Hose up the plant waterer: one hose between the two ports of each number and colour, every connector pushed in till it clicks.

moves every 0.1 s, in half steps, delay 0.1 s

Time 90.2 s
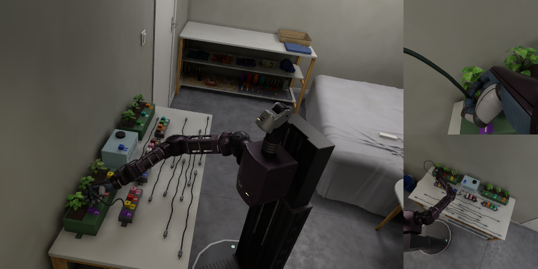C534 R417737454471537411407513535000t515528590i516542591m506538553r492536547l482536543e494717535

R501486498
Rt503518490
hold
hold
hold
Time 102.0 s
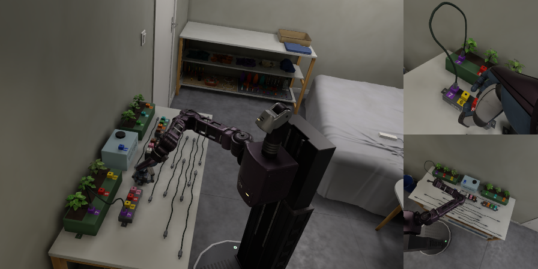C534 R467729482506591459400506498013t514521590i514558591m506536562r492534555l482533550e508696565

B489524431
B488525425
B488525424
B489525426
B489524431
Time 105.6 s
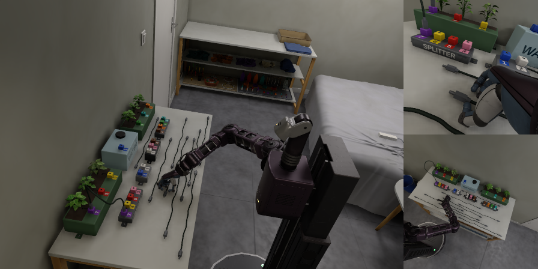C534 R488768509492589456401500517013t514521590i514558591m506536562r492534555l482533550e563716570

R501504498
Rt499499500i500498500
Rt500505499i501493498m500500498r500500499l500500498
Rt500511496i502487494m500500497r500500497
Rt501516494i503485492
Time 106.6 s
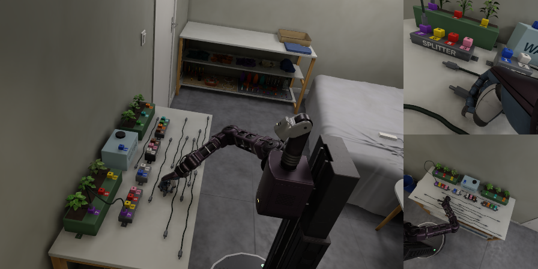C534 R488770509492589456401500517000t515531589i516547589m506537557r492534551l483533547e563717569

R499460502505498498500t501505498m500500497r499500498l500500498
R497460507514496497500t501506498i501495499r499500498
R494460510525492497500i501494498r500501498l500501498
R490462513532490495500t501507498m500501499
R489462517536488495500r500501499e471460491
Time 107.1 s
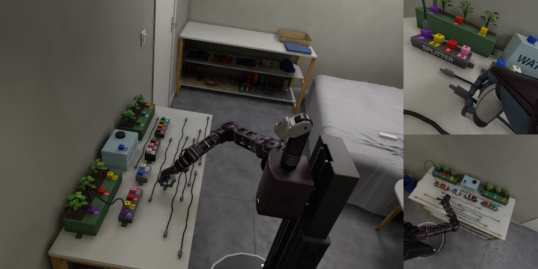C534 R487761511495594466401500513000t515530590i516546590m506537554r492534548l482533544e561712570

R487462523540486496500i501494497m500501499r499501499l500501499e473458492
R485466527539486498500t501508497
R487470529539488498500
R486472531539488498500
R485476533540488501500
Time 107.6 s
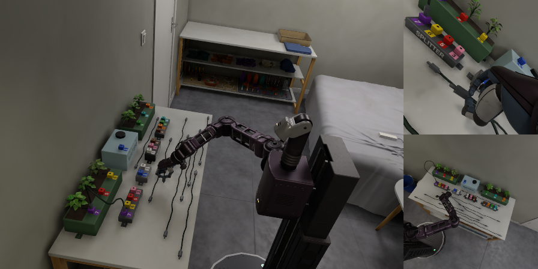C534 R483753519500600499400500502000t515531590i517546591m506538553r491535547l482535543e555703568

R483478534540488501500
R483480534540486501500
R484480535540486503500
R484482535539488504500
R484482535539488504500
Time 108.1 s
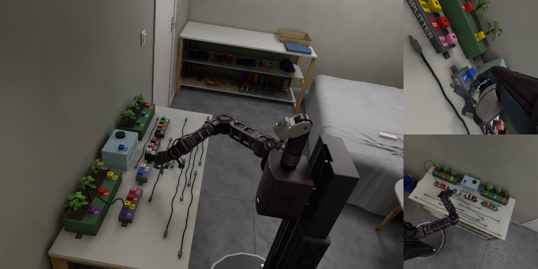C534 R479748529497594533400500491000t515531590i517546591m506538553r491535547l482535543e551698565

R484482535539488504500e493482495
R484480535540488507500
R484480535539488509500
R484482535538486508500
R486484535538486508500
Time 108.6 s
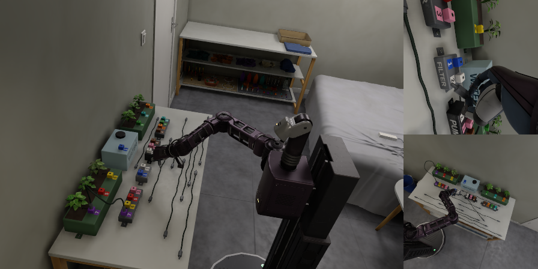C534 R474743540487577562402500480000t515531590i517546591m506538553r491535547l482535543e549695564

R486482535539488511500
R486482535539488511500
R484482535539488511500
R484482535538488513500
R486484535537488514500e508496507
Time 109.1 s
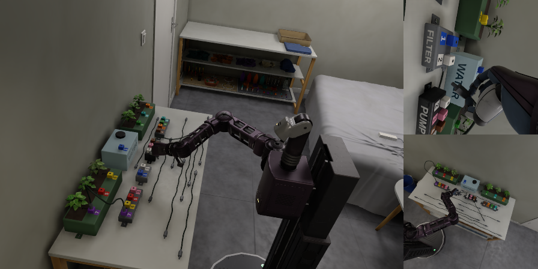C534 R470738550474551582405500469000t515531590i517546591m506538553r491535547l482535543e550694565

R486486537537486514500e510498508
R480490541534488513500
R472496549528490511500
R466508553519494507500
R468518550509496504500t501508496i500492496r500501500
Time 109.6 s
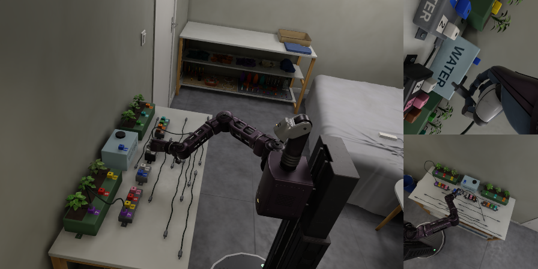C534 R463735562461523589408500460000t515531590i517546591m506538553r491535547l482535543e552695566

R474520535t501510495i501490495
R480516524t501511493i501489493
R489508513t502511494i502490494
Rt501508496i501492496
hold
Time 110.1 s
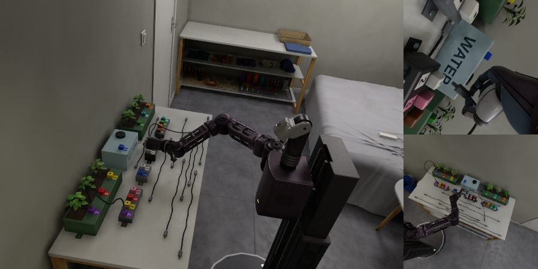C534 R458739569460521589409501459000t514531590i516546591m506538553r491536547l482535543e551699565

R503498499
hold
hold
hold
R501500498512500507500
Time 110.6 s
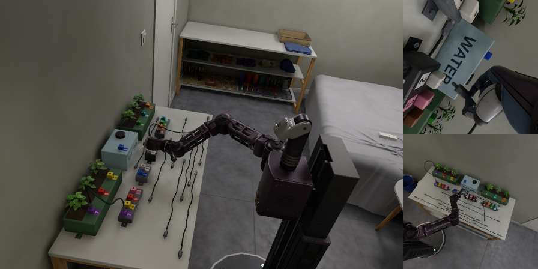C534 R458739570460521589409500459000t514531591i516545592m506538553r491536547l482535543e551699565

R500504500524500511500
R500508500527500513500
R502506501525500514500
R502506501521500512500
R502506501518500509500e490512487
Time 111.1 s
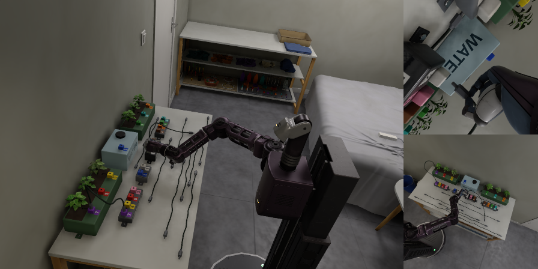C534 R457740570459500591409499459000t514531591i516545592m506538553r491536547l482535543e550703563

R503506499515502506500
R501504496509500504500
R501504498506500502500
hold
R503498499
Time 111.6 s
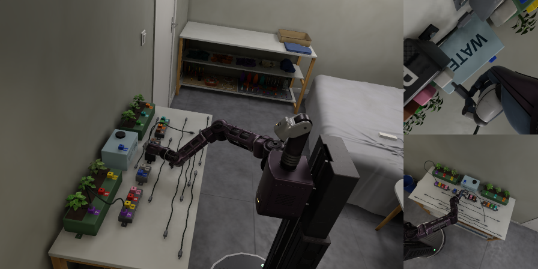C534 R457741570459490591409499459000t514531591i516545592m506538553r491536547l482535543e548705561

hold
hold
hold
hold
hold
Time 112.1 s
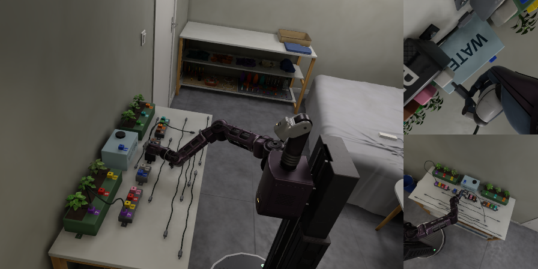C534 R458741570460490591409499459000t514531591i516545592m506538553r491536547l482535543e548706561

hold
R501500498498500499500
R501502498496500499500
R503504499
R503504499
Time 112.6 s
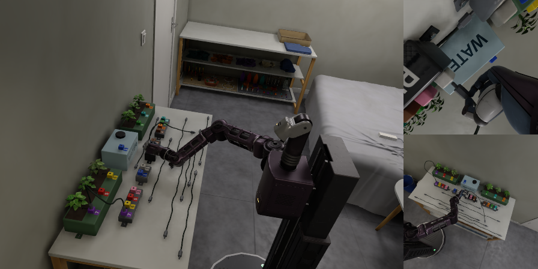C534 R457741570459492591409499459000t514531591i516545592m506538553r491536547l482535543e548706561

R503508499
R501510498
R501512496
R501514496t502509495i502491495
R501514498t502511494i502489494
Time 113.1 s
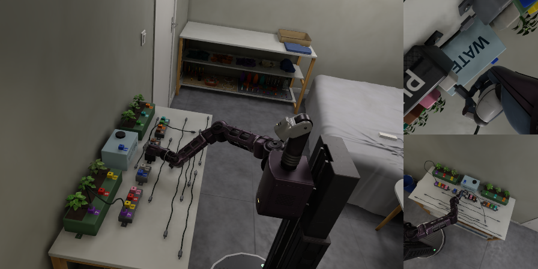C534 R458743570460492591409499459000t513531591i516546592m506538553r491536547l482535543e548707561

Rt503513492i503488492
Rt503515491i503486490
Rt503516490i503485489
Rt504518489i504483488
hold
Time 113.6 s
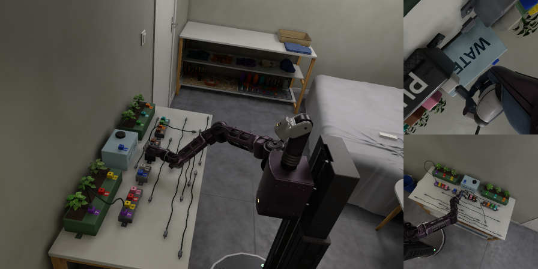C534 R457744571460492591409499459000t513531591i516546592m506538553r491536547l482535543e548708560

hold
R501502498t503515491i503486490
R501498498497500497500t503512493i502488492
R501496498488500493500t503510494i502490494
R503496499478500489500t502509495i501491495
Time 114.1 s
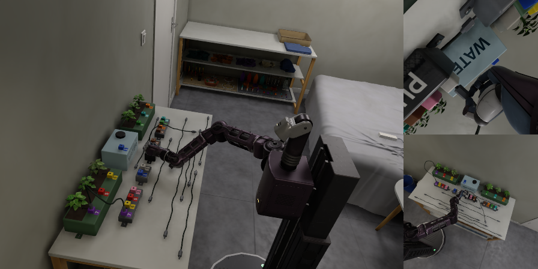C534 R457744571460494591409499459000t514531591i516545593m506538553r491536547l482535543e548707561

R503498499473500487500t501507496i500493496
R503498499471500487500t501506497i499494497
R501500498471498487500m500500501l500500501
R501498498472498489500t502504498i501496497m500500502r500500501
R501498496481500493500m500499503r500499502l500499502
